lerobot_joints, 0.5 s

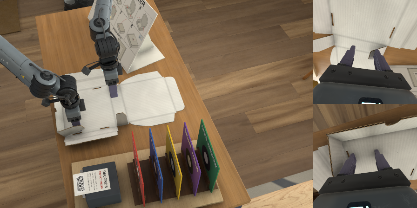R joints -3 20 -25 79 -38 -62 -2, 323 -215 15, 0 0 -100, -90 44 0, 56. L joints -3 -5 -44 78 25 -73 84, 322 -36 74, 8 -4 -100, -89 44 -9, 56. Torso joints 714. Base. Camera 1112 -497 1181, -45 39 -80, 65 76 1
{"right_j1.pos": -3.3, "right_j2.pos": 20.4, "right_j3.pos": -24.7, "right_j4.pos": 79.0, "right_j5.pos": -38.1, "right_j6.pos": -61.6, "right_j7.pos": -2.0, "right_grip.pos": 60, "left_j1.pos": -3.2, "left_j2.pos": -4.7, "left_j3.pos": -44.4, "left_j4.pos": 78.4, "left_j5.pos": 24.5, "left_j6.pos": -72.9, "left_j7.pos": 83.8, "left_grip.pos": 60, "t1.pos": 713.8, "forward.pos": 0.0, "left.pos": 0.0, "turn_left.pos": 0.0}

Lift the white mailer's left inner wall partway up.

{"right_j1.pos": -2.8, "right_j2.pos": 20.5, "right_j3.pos": -26.1, "right_j4.pos": 77.2, "right_j5.pos": -36.4, "right_j6.pos": -60.2, "right_j7.pos": -2.9, "right_grip.pos": 60, "left_j1.pos": -5.2, "left_j2.pos": 5.6, "left_j3.pos": -65.0, "left_j4.pos": 94.5, "left_j5.pos": 38.4, "left_j6.pos": -81.6, "left_j7.pos": 89.0, "left_grip.pos": 60, "t1.pos": 712.8, "forward.pos": 0.0, "left.pos": 0.0, "turn_left.pos": 0.0}
